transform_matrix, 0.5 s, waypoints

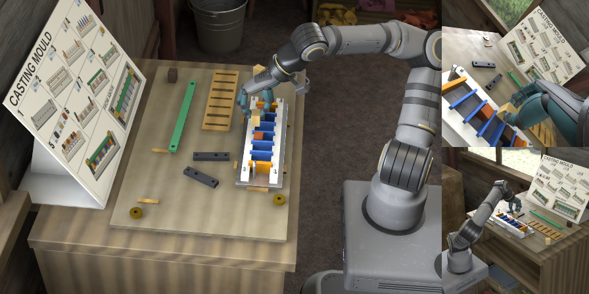R 399 -63 105, 0 0 -100, 100 1 0, 15, tips 13 25 104, 20 53 105, 6 53 105. Base. Camera 360 1114 1112, 7 -72 -69, -100 -9 -1
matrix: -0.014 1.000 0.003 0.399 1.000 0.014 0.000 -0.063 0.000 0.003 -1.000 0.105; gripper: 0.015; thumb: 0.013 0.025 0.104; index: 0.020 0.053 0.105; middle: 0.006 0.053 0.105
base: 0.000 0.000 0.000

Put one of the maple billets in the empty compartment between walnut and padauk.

matrix: 0.028 1.000 0.001 0.387 1.000 -0.028 0.005 -0.072 0.005 0.001 -1.000 0.097; gripper: 0.001; thumb: 0.015 0.039 0.099; index: 0.018 0.045 0.103; middle: 0.005 0.046 0.102
base: 0.001 0.000 -0.001
